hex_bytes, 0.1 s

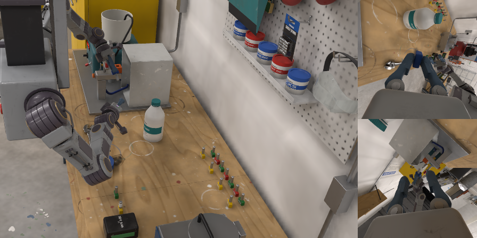R -151 959 1472, 17 18 97, -55 84 -5, 36. L -196 912 1692, 54 65 -54, 18 -71 -68, 12. Camera 1176, 6 56 83, 99 -11 0

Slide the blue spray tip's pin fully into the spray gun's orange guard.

80A8057C680080080081388D75F7589167B3824FFF
